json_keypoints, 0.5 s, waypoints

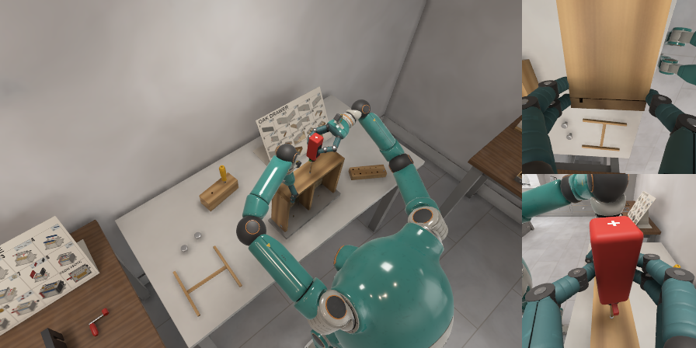R 508 -136 441, 0 96 -29, 100 1 5, 34, tips 0 -22 142, 12 30 147, -12 30 148. L 507 18 281, 0 0 -100, -100 -5 0, 88, tips 0 53 146, 12 -52 147, -12 -52 147. Base. Camera -43 533 1403, 48 -35 -80, -61 -79 -2
{"right": {"points": [507.7, -251.2, 475.5, 480.7, -136.6, 439.5, 535.0, -135.9, 442.1], "thumb": [0.0, -21.7, 142.3], "index": [11.5, 29.8, 147.5], "middle": [-11.5, 29.9, 147.8]}, "left": {"points": [506.9, 17.8, 400.7, 453.5, 15.5, 280.6, 561.0, 20.8, 280.9], "thumb": [0.0, 52.5, 145.5], "index": [11.5, -52.3, 147.0], "middle": [-11.5, -52.3, 146.7]}, "base": [0.0, 0.0, 0.000]}

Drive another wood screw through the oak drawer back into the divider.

{"right": {"points": [510.1, -250.1, 461.3, 491.2, -136.0, 423.8, 530.6, -135.8, 425.1], "thumb": [0.0, 16.1, 121.6], "index": [11.5, -10.6, 129.6], "middle": [-11.5, -10.5, 129.2]}, "left": {"points": [508.0, 17.2, 400.9, 461.9, 15.0, 280.7, 554.9, 20.1, 281.0], "thumb": [0.0, 1.2, 131.8], "index": [11.5, -9.9, 140.2], "middle": [-11.5, -10.2, 139.8]}, "base": [0.1, 0.0, 0.000]}
